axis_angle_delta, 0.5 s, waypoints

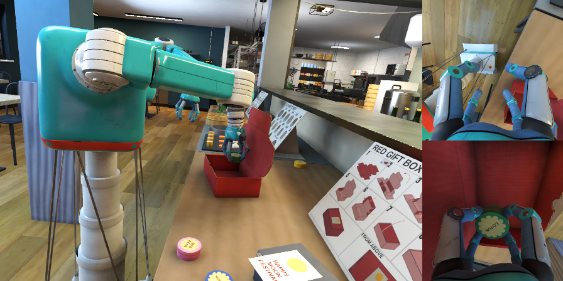R 491 27 861, 12 -2 -99, -63 77 -9, 50, tips 0 -31 122, 31 0 123, 0 32 123, -33 0 122. L 328 260 967, -16 1 -99, 70 71 -11, 61, tips 0 38 123, 38 0 123, 0 -37 123, -37 0 123. Base. Camera 87 -877 1180, 30 92 -26, 95 -29 10

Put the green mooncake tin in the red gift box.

right position: 1.0 0.2 -7.4; rotation: 0.44 -0.87 -0.20 0.3; gripper: 3.5; thumb: 0.0 1.5 -0.6; index: -2.2 0.0 -0.9; middle: -0.2 -2.4 -0.9; ring: 2.4 0.0 -0.9
left position: 0.0 -0.1 0.0; gripper: 6.2; thumb: 0.0 0.0 0.1; index: 0.1 0.0 0.0; middle: 0.0 0.0 0.0; ring: 0.0 0.0 -0.1
base: 0.0 0.0 0.0
